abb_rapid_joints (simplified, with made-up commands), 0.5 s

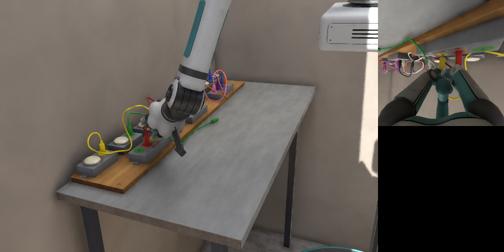R joints -47 68 91 -79 56 116, 579 265 82, 64 -50 -58, 74 19 65, 23, tips 0 23 110, -7 6 129, 2 11 143, 16 -17 83, -9 -1 144. Torso joints 884. Base. Camera 78 1074 473, 41 -83 -38, -91 -42 -5
MoveAbsJ [-47.5,67.5,90.6,-78.9,55.8,116.1], v10, fine, tool0;
g_MoveTo 22.9;
Set_thumb [0.0,23.3,110.4];
Set_index [-6.7,6.0,128.8];
Set_middle [1.7,11.3,143.2];
Set_ring [15.8,-17.5,82.6];
Set_little [-8.6,-0.8,143.7];
Set_torso [883.7];
Set_base [0.0,0.0,0.0];

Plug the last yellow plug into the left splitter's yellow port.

MoveAbsJ [-47.5,65.5,92.1,-78.4,55.9,115.3], v30, fine, tool0;
g_MoveTo 20.4;
Set_thumb [0.0,26.8,105.6];
Set_index [-16.8,5.8,117.6];
Set_middle [-6.1,0.8,135.0];
Set_ring [12.3,-16.6,93.0];
Set_little [3.2,6.7,134.9];
